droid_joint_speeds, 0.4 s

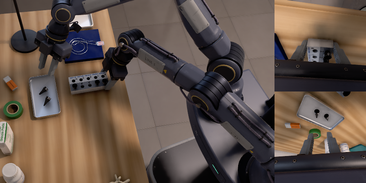R joints 41 37 26 70 -14 52 -51, 594 -429 975, 40 22 -89, -50 87 0, 31. L joints -64 95 1 26 -29 68 65, 396 -391 860, 34 -5 -94, 15 99 0, 60. Torso joints 515. Camera 665 220 1941, -28 -42 -86, -91 39 11

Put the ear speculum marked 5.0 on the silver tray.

[-0.04, -0.03, -0.02, -0.02, -0.03, 0.05, 0.04, 0.72, 0.00, 0.00, 0.00, 0.00, 0.00, 0.00, 0.00, 0.51, 0.000]
